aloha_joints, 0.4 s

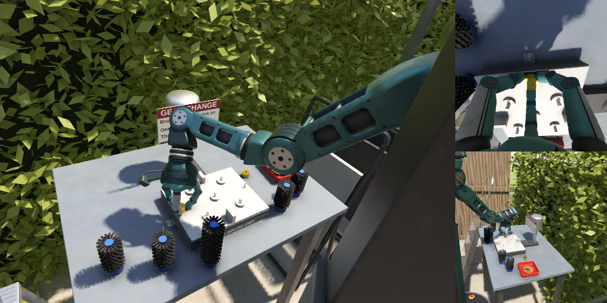R joints -81 34 58 37 -107 72, 89 456 56, 0 0 -100, 96 27 0, 25, tips 0 -21 153, 17 10 152, -18 10 153. Torso joints 761. Base. Camera -390 206 624, 79 22 -57, 33 -94 10
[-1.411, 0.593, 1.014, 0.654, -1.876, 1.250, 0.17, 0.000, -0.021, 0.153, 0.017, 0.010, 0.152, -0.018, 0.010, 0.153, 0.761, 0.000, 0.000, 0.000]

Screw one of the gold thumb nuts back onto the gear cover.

[-1.405, 0.420, 1.313, 0.665, -1.535, 1.865, 0.16, 0.000, 0.012, 0.131, -0.020, -0.011, 0.121, 0.022, -0.012, 0.119, 0.761, 0.000, 0.000, 0.001]
